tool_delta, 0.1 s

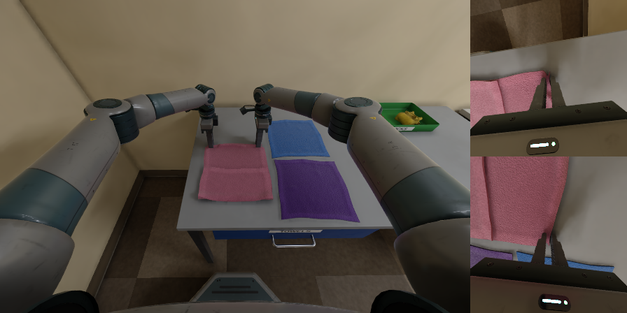R 117 608 615, 0 100 -6, -1 6 100, 13. L -121 608 611, 0 100 -6, -1 6 100, 12. Base. Head 0 49. Camera 1424, 0 75 66, 100 0 0

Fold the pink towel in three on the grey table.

R499496503502500500499 L501497502502500500499 B500500500
